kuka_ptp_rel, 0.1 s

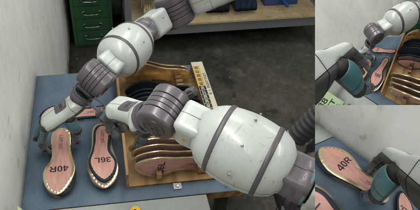R joints 85 12 -72 74 29 -69 56, 874 107 22, 3 0 -100, 99 11 3, 53, tips 22 22 153, 30 96 154, 6 95 154. L joints 78 68 -52 109 95 -55 -10, 681 277 212, -1 -21 -98, -71 69 -14, 36, tips 21 -29 153, 30 -86 154, 6 -86 154. Torso joints 477. Base. Camera 712 1062 993, -10 -75 -66, -99 12 1

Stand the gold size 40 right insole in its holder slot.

R: PTP_REL {A1 0.64, A2 0.22, A3 0.20, A4 0.78, A5 0.58, A6 -0.92, A7 -0.06}
R: GRIP(38.2)
R: SET_thumb({thumb_x 0.2, thumb_y 1.4, thumb_z -0.6})
R: SET_index({index_x 0.0, index_y -1.4, index_z -0.5})
R: SET_middle({middle_x 0.0, middle_y -1.5, middle_z 0.1})
L: PTP_REL {A1 -0.02, A2 0.03, A3 -0.01, A4 0.05, A5 -0.02, A6 0.03, A7 0.02}
